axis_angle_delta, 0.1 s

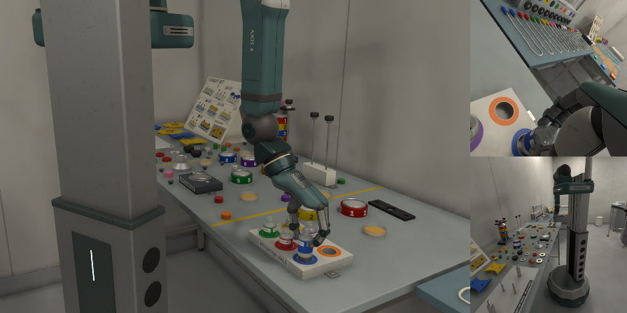R -28 -481 70, 0 0 -100, -21 -98 0, 23, tips 15 27 124, 24 65 125, 6 65 125. Base. Camera -742 -731 444, 83 48 -27, 51 -86 1

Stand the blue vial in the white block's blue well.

position: -0.1 0.1 -0.1; rotation: -0.69 0.70 0.15 0.3; gripper: 0.8; thumb: 0.1 1.0 -0.2; index: -0.1 -0.6 -0.2; middle: 0.0 -0.4 -0.2
base: 0.0 0.0 0.0
